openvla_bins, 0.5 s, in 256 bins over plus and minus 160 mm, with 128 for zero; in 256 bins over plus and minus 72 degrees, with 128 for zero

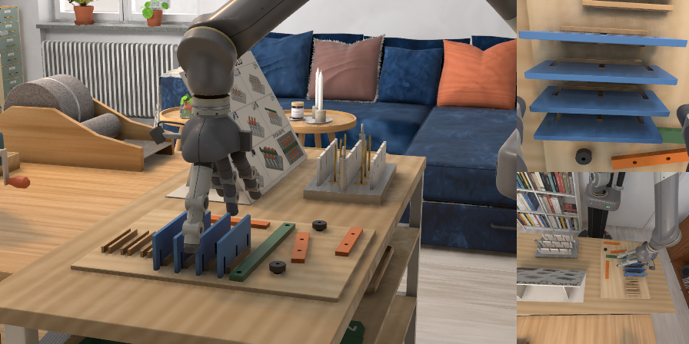R -72 78 1303, 1 96 27, 31 -26 92, 152, tips 0 -93 176, 30 125 157, 0 90 179, -30 125 157. Camera 1264, -1 -97 -26

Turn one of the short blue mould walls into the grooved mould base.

128 136 130 128 128 128 255 128 129 128 128 128 128 128 126 128 128 128 128
